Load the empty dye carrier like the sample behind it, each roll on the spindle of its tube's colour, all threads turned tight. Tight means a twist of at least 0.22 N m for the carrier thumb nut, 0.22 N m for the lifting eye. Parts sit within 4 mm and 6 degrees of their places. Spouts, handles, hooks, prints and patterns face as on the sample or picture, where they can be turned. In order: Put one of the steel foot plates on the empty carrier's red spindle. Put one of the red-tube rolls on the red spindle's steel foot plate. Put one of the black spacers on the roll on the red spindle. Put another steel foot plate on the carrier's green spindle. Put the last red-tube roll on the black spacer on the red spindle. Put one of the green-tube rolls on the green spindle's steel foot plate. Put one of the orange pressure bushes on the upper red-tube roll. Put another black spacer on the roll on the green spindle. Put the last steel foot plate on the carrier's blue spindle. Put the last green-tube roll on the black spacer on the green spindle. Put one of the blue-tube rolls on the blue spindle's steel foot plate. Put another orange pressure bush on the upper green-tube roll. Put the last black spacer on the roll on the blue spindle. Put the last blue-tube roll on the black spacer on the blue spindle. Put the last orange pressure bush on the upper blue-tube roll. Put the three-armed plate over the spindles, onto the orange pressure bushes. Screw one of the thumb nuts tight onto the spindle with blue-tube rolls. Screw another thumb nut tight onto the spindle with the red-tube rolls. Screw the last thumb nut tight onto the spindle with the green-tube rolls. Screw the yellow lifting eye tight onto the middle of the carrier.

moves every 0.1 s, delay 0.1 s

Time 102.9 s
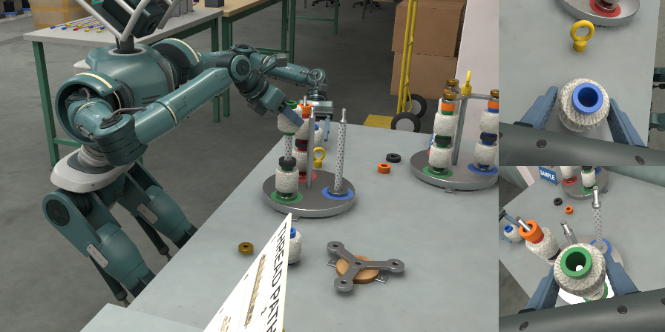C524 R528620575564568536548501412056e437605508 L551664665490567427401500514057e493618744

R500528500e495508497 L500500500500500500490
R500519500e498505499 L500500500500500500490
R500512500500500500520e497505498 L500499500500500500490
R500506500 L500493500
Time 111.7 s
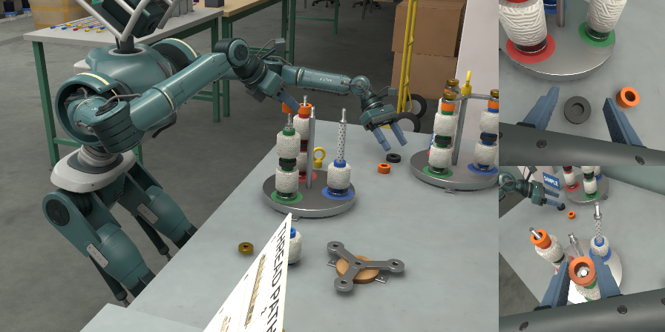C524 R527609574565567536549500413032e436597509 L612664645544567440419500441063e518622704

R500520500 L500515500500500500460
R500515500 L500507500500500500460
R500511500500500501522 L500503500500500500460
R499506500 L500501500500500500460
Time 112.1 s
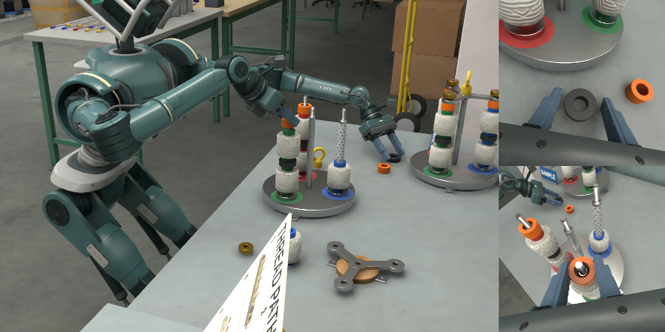C524 R527617574564567536549500413032e436600508 L612670645544567440420500440046e517624703

R500503500 L500500500500500500460
L500500500500500500490
R499500500 L500499500500500500490
R494498497 L500492501500500500490
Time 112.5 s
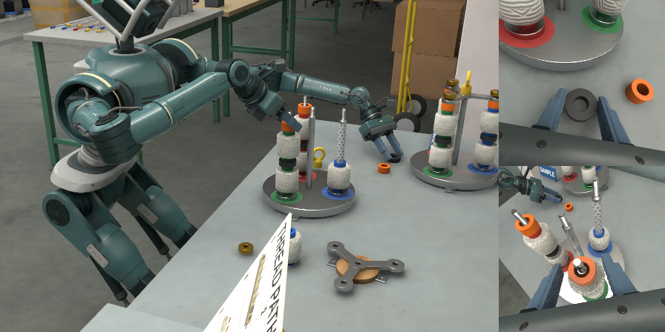C524 R527618574564568536549501413054e436600508 L612670645544567440420500440043e517624703

R487495492 L499482499
R477493485 L495468493500502500500
R472495478500499500522 L489458486500505500500
R481504471500496500500 L482458477500509500500
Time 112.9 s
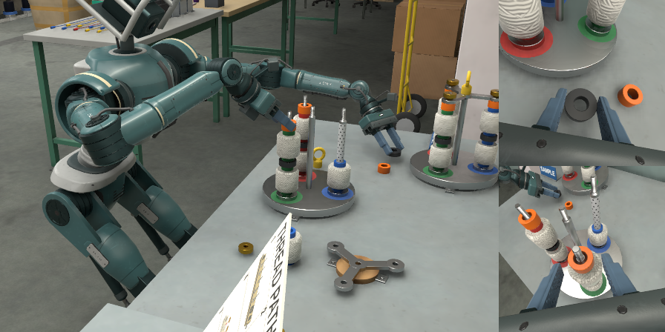C524 R520616570564568536549501413055e426601504 L611660643543567439419500442043e518618705

R494514466500493500500e475511492 L476463468500512500500
R503522461500491500500e480513494 L473466464500513500500
R505525459500490500500 L472465464500513500500
R506526458500489500500 L473465464500513500500
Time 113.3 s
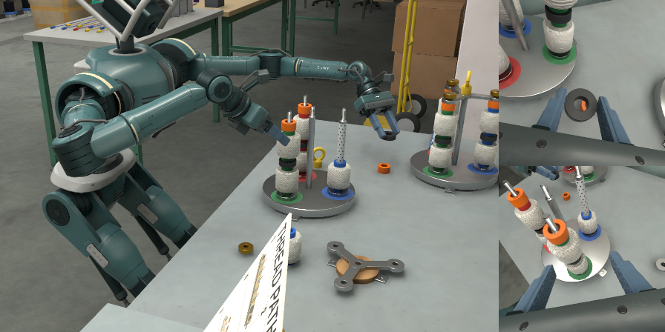C524 R517623554560567543558501418076e417607501 L600643629532567433410500457043e518612704

R507526458500489500500 L473465464500513500500e503481487
R507526458499490500500 L473465465500512500500
R506526459499490500500 L472465465500512500500
R507527459500489500500 L473466465500513501500
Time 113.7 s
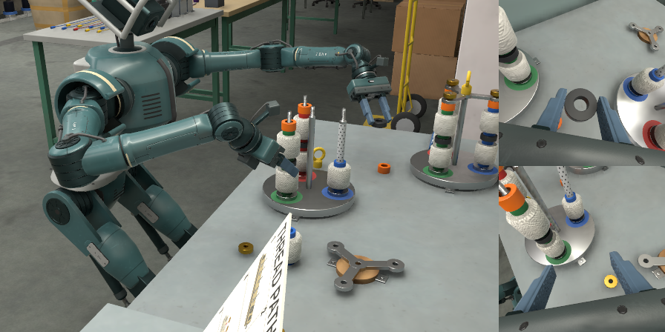C524 R520634536552568552570501429076e418611501 L588628614519567428403501474043e520604698

R507525459500489500500 L473465466499513501500
R506524460499490499500 L473465465499513500500
R505521465499492499500 L473466466500512500500
R504516474500494500500 L471468464500513500500
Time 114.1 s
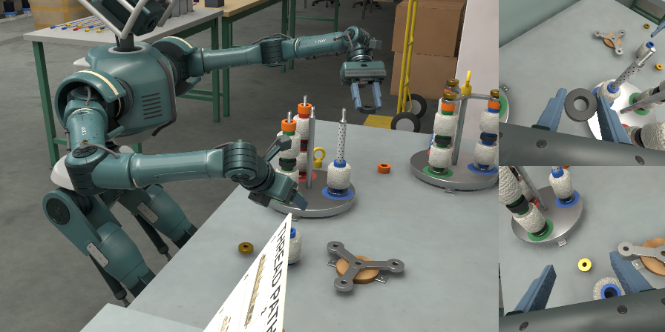C524 R522645518543567560580501441076e427616504 L576613599505567426400500494043e520597686

R503510484500496500500 L471472463500513500500
R501504492499499500500 L470482463500512500500
R500501497 L471491464500510500500
L478497472499508500500
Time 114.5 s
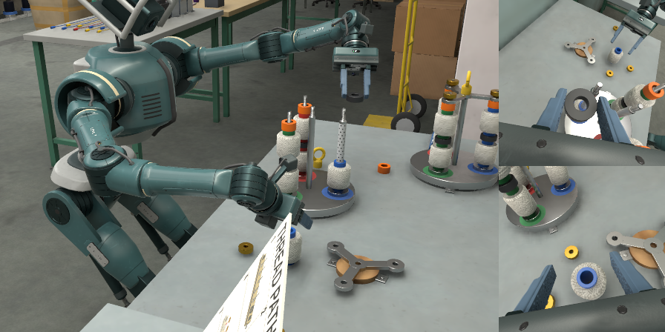C524 R523649512540567562583501445076e431616505 L563603583491567427401500512043e518592671

L487501483499505500500
L494502492
hold
hold
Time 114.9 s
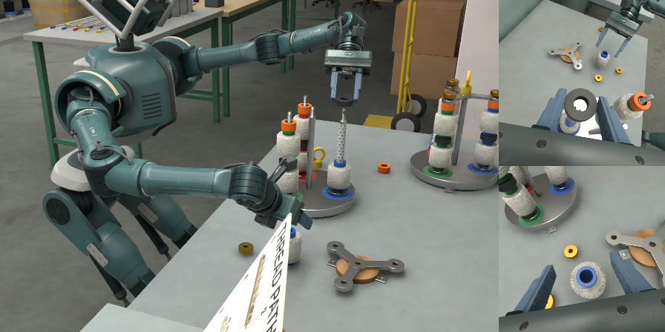C524 R523649512540567562583501444076e431616505 L558603576486567427402500519043e517592668

hold
hold
hold
L501500501
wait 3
R501508500 L500506500501500500500
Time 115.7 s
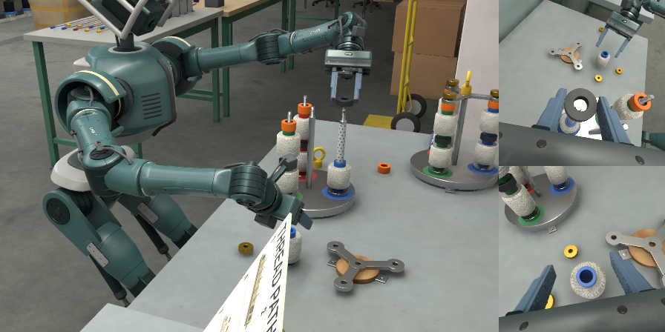C524 R523649512540567562583501444076e431616505 L558603576486567427402500518043e517592668

R501517500500499500500 L500513500
R500529500 L500522499
R500535500 L500527500
R500530500 L500533500
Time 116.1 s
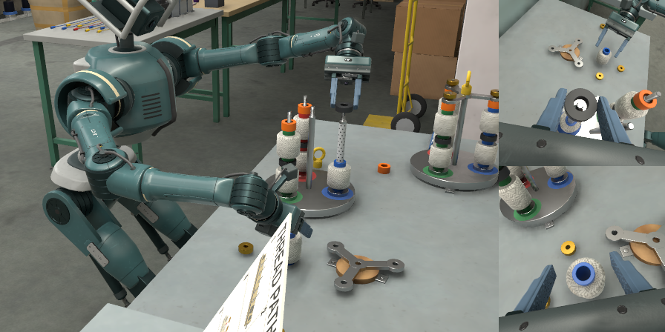C524 R523658512540567562584501445076e431621506 L558610576486567427402500518043e519597670

R500519500500500499460 L500539500
R500509500500500499460 L500544500
R500504500500500500460 L500545500
R500500500500500500460 L500540500
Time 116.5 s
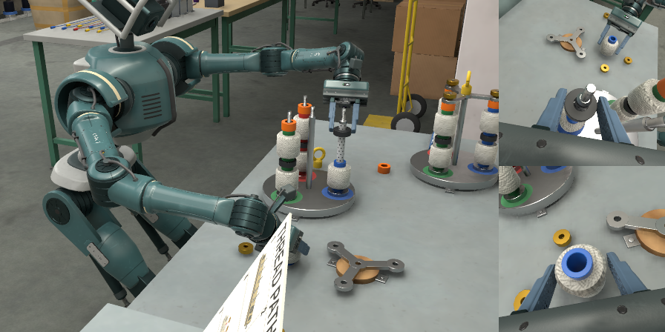C524 R523665512540567562584501445060e431623507 L558627576486567427402500519043e520607674

R500500500500500500460 L500531501
R500500500500500500490 L500521501
R500499500500500500490 L500513500500500499520
R500492500500500500490 L500507499
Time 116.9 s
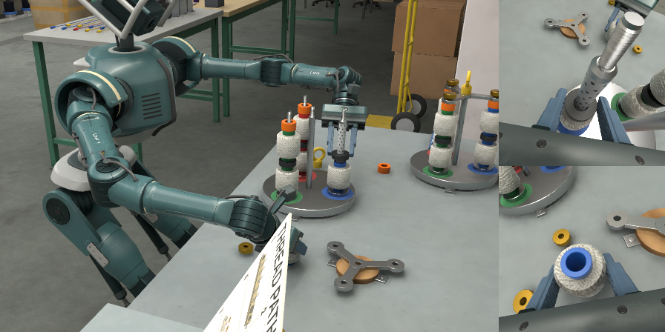C524 R523665512540567562584501445057e431623507 L558639576486567427402500519043e520612676

R501483501 L500503500
R503470505
R506460512 L500499501
R511458522 L501498507
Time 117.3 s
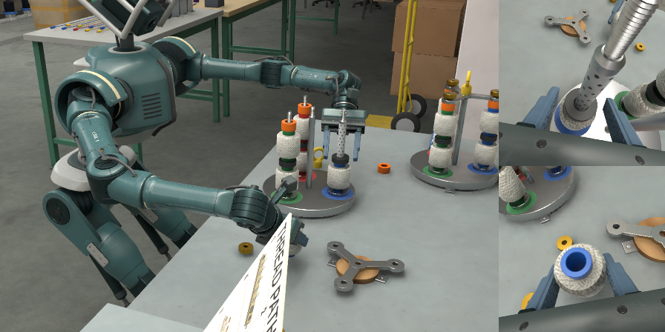C524 R524656514540567562584501445057e431619506 L558641576487567427402501519063e520613676

R516462530500499500500 L503496515
R518464534 L507493527
R518465534 L511493537500498500492
R518465534500499500500 L519500538500494500500
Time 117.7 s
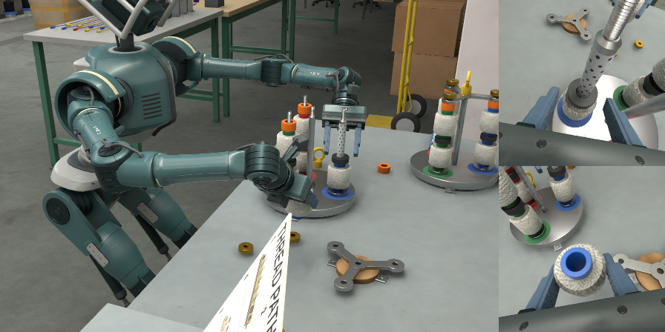C524 R531639527540567562584501446057e437613508 L560639585487567427402501518063e521612685

R518465535 L527510534500490501500
R518466534 L533516531500487501500
R518465534e519479513 L536518532500485500500
R518465534 L537519532500485499500
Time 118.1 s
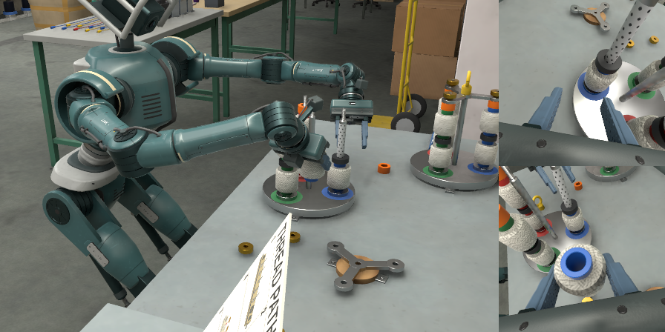C524 R538626540539567563585501447057e444608512 L570642598496567426400500505055e520614692

R518464534500499500500 L537519532500485500500
R518465534 L537521532500485500500
R518466534 L536519531500485500500
R518469536500499499500 L532516529500486500500
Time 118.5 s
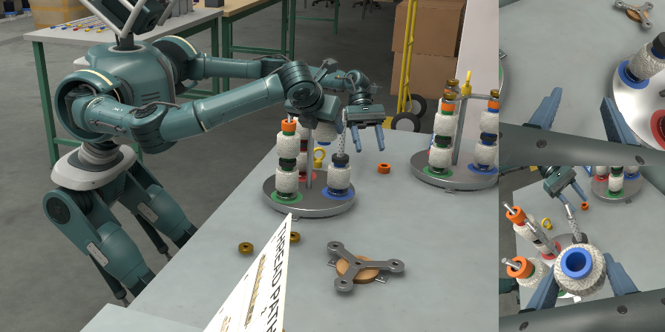C524 R547608557538568563585501448057e457596523 L589652614515567427402500479055e519618698

R520472538 L528514525500488499500
R522480540 L520510518500492499500
R521489539500500500500 L511506510500495500500
R516496530 L505503504
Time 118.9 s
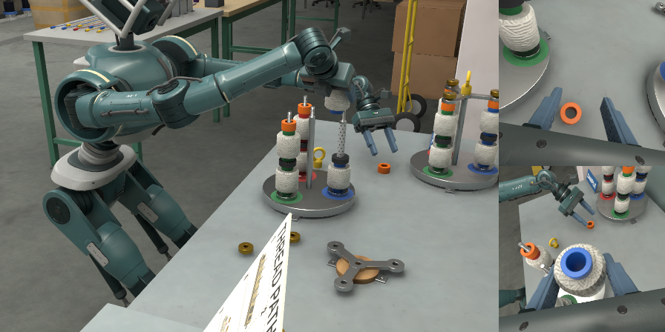C524 R556598574538568563586500449057e467589538 L599657623527567430406500465055e519619698

R510500520
R505501509
hold
hold
